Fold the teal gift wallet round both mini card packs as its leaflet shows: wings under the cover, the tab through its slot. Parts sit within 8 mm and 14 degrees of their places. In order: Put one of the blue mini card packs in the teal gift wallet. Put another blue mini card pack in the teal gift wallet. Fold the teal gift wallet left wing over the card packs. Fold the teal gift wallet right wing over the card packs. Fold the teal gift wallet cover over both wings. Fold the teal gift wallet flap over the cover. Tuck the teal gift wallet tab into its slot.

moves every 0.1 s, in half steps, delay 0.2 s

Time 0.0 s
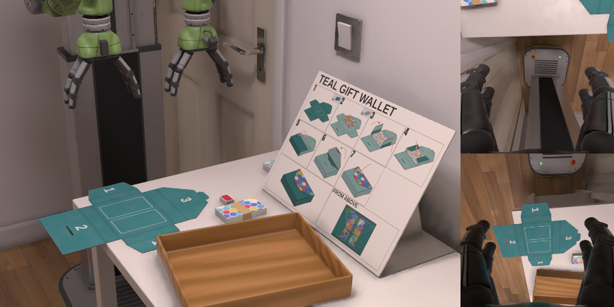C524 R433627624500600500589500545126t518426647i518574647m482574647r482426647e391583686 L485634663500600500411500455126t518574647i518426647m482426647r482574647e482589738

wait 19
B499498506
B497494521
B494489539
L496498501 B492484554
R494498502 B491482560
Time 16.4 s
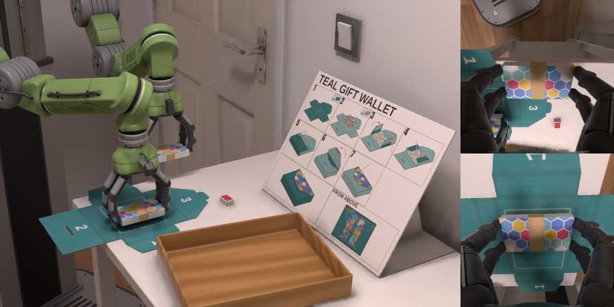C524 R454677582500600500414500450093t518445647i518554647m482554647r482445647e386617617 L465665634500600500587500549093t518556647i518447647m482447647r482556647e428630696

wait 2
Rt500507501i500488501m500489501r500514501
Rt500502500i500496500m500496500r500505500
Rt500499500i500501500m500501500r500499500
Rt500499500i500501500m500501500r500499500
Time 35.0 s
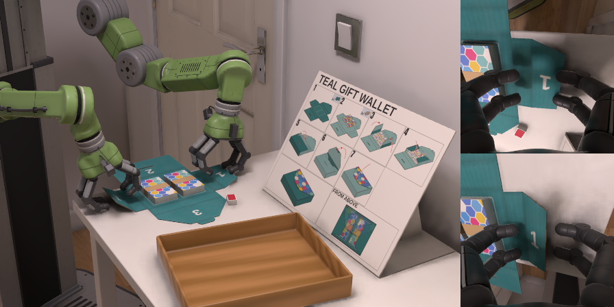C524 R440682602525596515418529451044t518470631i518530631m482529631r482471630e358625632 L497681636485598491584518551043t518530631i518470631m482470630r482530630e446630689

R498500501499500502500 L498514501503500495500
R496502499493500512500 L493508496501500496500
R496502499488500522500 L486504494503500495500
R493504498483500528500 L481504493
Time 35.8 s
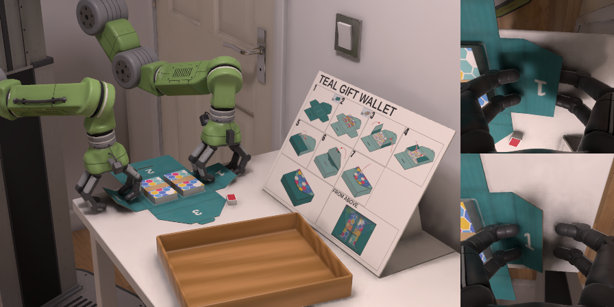C524 R438683601505600503414506449044t518470631i518530631m482529631r482471630e363624629 L496684635493600496586508551043t518530630i518470631m482470630r482530630e443631689

R498512501495500512500
R498514501 Lr500500501
R496516501499500502500r500499501 L496502499t500500501
Rr500498502
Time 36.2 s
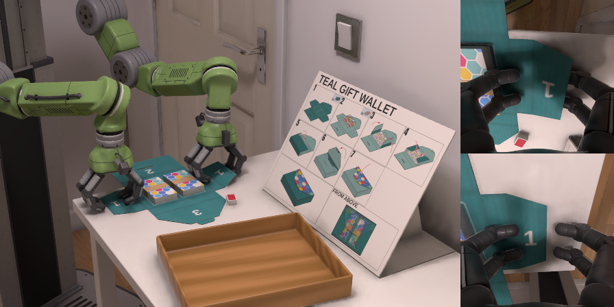C524 R437684600495600497414494449043t518471629i518530631m482529631r482472629e367622628 L494684634493600496586508551043t518530630i518470631m482470630r482530630e442632689

Rr500497503
Rt500498503
Rt500497503r500496504
R494512500501500502500t500497504
R493500498505500494500r500495504
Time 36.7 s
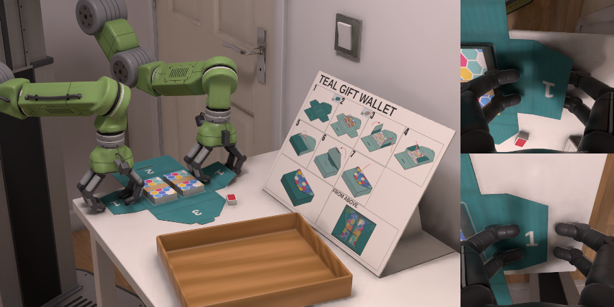C524 R438684601496600497414495449042t518472629i518530631m482529631r482472629e368623628 L494684634493600496585508551043t518530631i518470631m482470630r482530631e442631689

R491490498510500485500t500496504r500495504 L496502499499500504500
R486488494514500477500 L489498497493500512500t500499500
R481492491514500475500t500498500i500498499m500499499 L484492494487500520500
R483498492511500482500t500504497i500493497m500493497r500507497 L479490492484500525500
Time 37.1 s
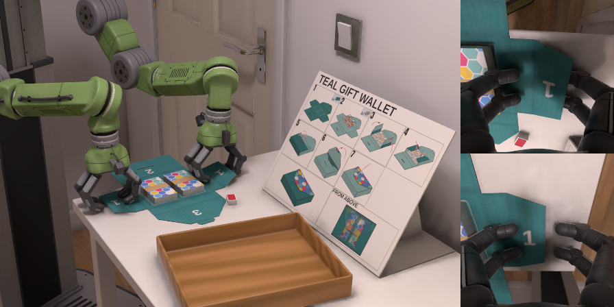C524 R437683600503600502414504449045t518469633i518530631m482529631r482468632e365623629 L494684634492600495585509551043t518530631i518470631m482470630r482530631e442631689

R491502496507500488500t500502498i500500501m500501500r500501498 L476488490486500525500
R496506499i500498500m500498500r500502499 L476492488490500515500
R498506501i500504502m500504502r500499500 L478496488
R498502501 L476500488499500502500r500500499
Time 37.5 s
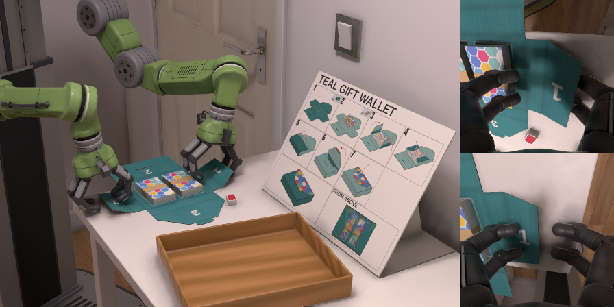C524 R434683599515598509415517449040t518470631i518527630m482527629r482471631e358624631 L489682632476596486582528550043t518529631i518470631m482470630r482530631e444631689

R498502501 L478498490t500500499
Ri500503501m500503501 L486498494
Ri500503501
Rm500503501
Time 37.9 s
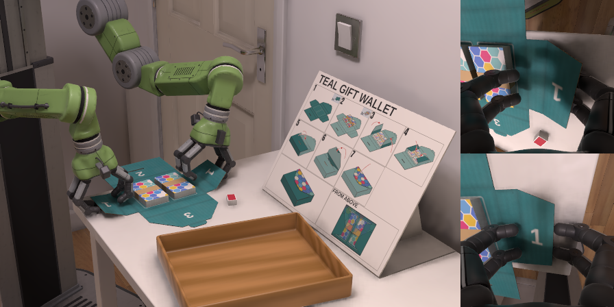C524 R435684599515598509415517449042t518470631i518528630m482528630r482470631e358624632 L485682629475596485582529549043t518529631i518470631m482470630r482530630e443631689

Ri500503501m500503501
R500502500i500504501m500504501
R509500504501498498500 L506498505503498495500
R519496507503496497500 L510496507504496493500
R519490509503496495500 L510492507506498492500
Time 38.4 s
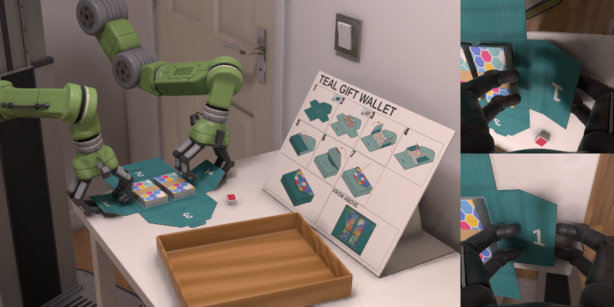C524 R435683599515598509415517450044t518470631i518530630m482530630r482470631e358624631 L485682629475596485582529549043t518530630i518470631m482470630r482530630e443631689

R515482508503498495500 L508488506506500492500
R512478507i500499500m500498500 L501486502504500493500
R511478509i500498500 L493484498503500495500t500500501
R511482509 L488484495
